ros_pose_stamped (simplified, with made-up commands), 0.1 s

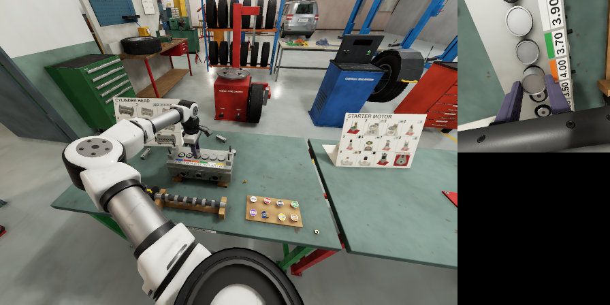R 773 249 960, 0 0 -100, -100 1 0, 34. Base. Camera 251 12 1477, 71 10 -69, 14 -99 0
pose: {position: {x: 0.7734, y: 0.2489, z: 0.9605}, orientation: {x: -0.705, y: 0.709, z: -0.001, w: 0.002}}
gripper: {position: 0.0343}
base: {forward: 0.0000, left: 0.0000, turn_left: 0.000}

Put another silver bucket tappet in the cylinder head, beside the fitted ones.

pose: {position: {x: 0.7741, y: 0.2485, z: 0.9543}, orientation: {x: -0.706, y: 0.709, z: -0.001, w: -0.003}}
gripper: {position: 0.0011}
base: {forward: -0.0002, left: -0.0002, turn_left: 0.000}
